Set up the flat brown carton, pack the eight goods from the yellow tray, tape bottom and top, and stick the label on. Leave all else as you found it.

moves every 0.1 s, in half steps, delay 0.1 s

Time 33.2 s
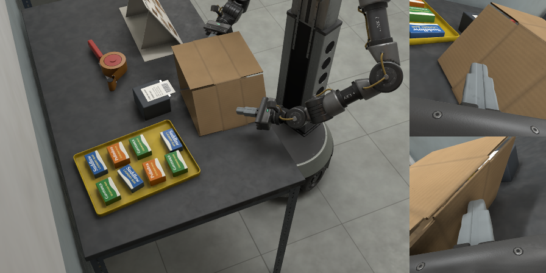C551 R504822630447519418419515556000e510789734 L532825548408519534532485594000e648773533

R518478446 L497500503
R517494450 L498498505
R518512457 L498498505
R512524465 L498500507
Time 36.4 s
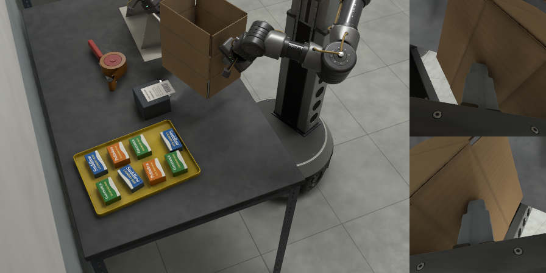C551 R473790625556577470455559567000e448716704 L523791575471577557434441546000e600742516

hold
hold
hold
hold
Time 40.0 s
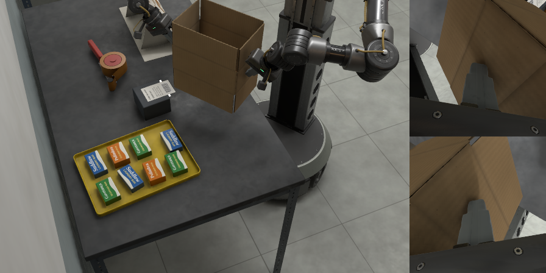C551 R482791594562577483441559555000e439716666 L542791558459577549425441529000e631743518

B502500517
B502500517
B502500515
B501500513
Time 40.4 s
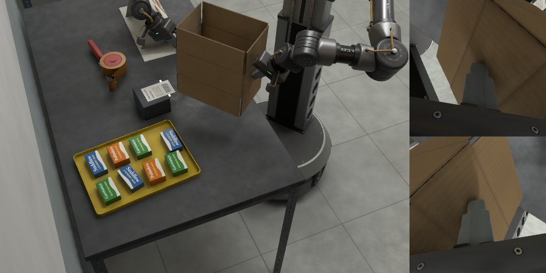C551 R484791589562577486438559552000e438716660 L546791555457577547424441526000e635743518

B501500511
B501500509
B501500506
hold
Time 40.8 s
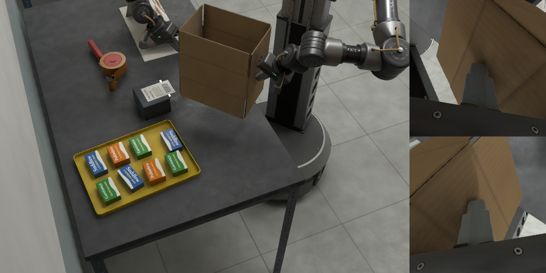C551 R486791585563577488437559550000e438716653 L549791553455577546423441524000e640743519

B500500501
B500500502
B501500505
B501500508
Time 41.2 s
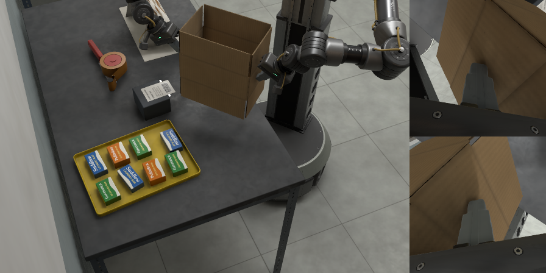C551 R487791584563577488437559550000e438716652 L549791553455577545423441523000e641743520

L494498502 B501500511
B501500513
B502500515
B502500516
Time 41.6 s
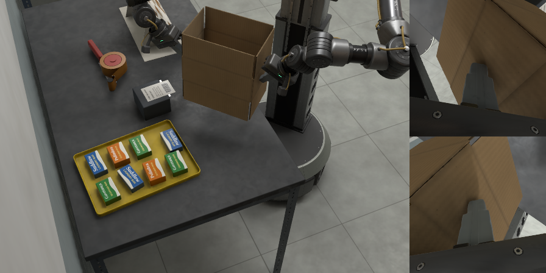C551 R489791580563577490435559548000e438716648 L552791551454577544422441521000e644743521

B502500517
B502500518
B502500518
B502500517
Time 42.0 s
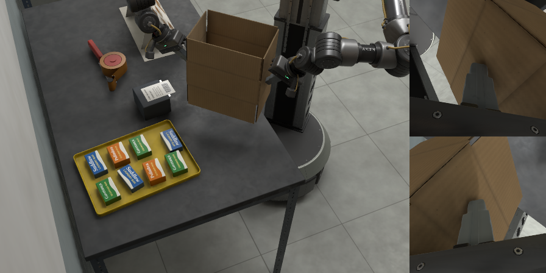C551 R493791574563577494432559544000e438716637 L558791548451577541421441516000e652743523

B502500516
B502500515
B501500513
B501500510
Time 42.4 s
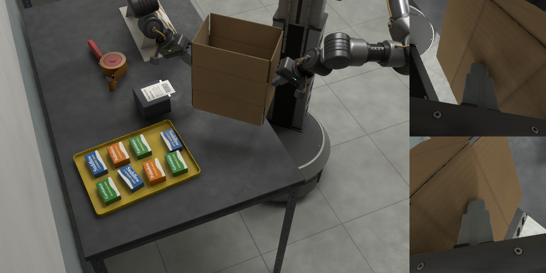C551 R496791569564577497431559541000e439716630 L562791546449577539420441513000e657743525

B501500508
B501500506
hold
B500500502
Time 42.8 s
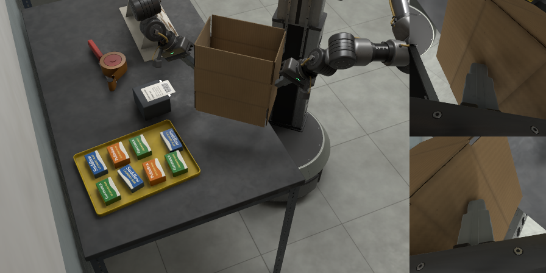C551 R497791567564577498430559540000e439716627 L564791545449577538420441512000e660743526

B500500503
B501500506
B501500508
B501500511
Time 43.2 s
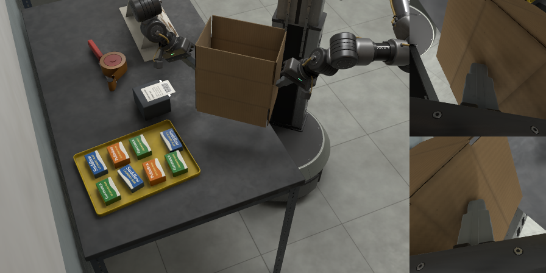C551 R498791566564577498429559539000e440716625 L565791545448577537420441511000e660743526

B501500513
B502500515
B502500516
B502500518
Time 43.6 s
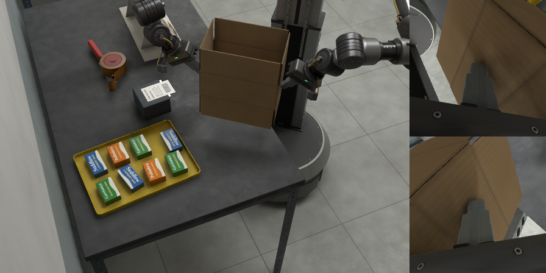C551 R502791561564577501428559536000e441716617 L570791543447577535420441507000e666743529

B502500518
B502500518
B502500517
B502500516
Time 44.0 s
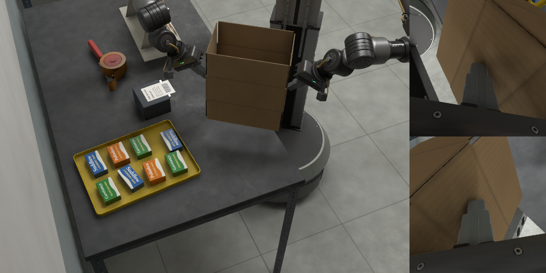C551 R507791555564577504426559532000e443716609 L575791541445577532419441503000e672743532

B502500514
B501500512
B501500510
B501500508
